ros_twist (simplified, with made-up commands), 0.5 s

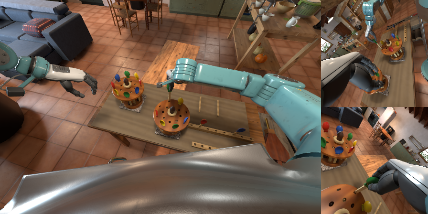R 471 -109 337, 2 0 -100, 100 0 2, 6, tips 14 37 124, 21 57 125, 4 59 124. L 408 249 425, 0 0 -100, -39 92 0, 28, tips 15 -25 125, 22 -68 126, 4 -68 125. Base. Camera 87 -9 782, 52 -7 -85, -13 -99 0

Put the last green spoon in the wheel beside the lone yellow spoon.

right_twist: {linear: {x: 0.001, y: -0.003, z: -0.023}, angular: {x: 0.01, y: 0.00, z: -0.01}}
right_gripper: {position: 0.000}
right_thumb: {thumb_x: 0.000, thumb_y: 0.000, thumb_z: 0.000}
right_index: {index_x: 0.000, index_y: 0.000, index_z: 0.000}
right_middle: {middle_x: 0.000, middle_y: 0.000, middle_z: 0.000}
left_twist: {linear: {x: 0.000, y: 0.000, z: 0.000}, angular: {x: 0.00, y: 0.00, z: 0.00}}
left_gripper: {position: 0.028}
left_thumb: {thumb_x: 0.000, thumb_y: 0.000, thumb_z: 0.000}
left_index: {index_x: 0.000, index_y: 0.000, index_z: 0.000}
left_middle: {middle_x: 0.000, middle_y: 0.000, middle_z: 0.000}
cmd_vel: {linear: {x: 0.000, y: 0.000}, angular: {z: 0.000}}
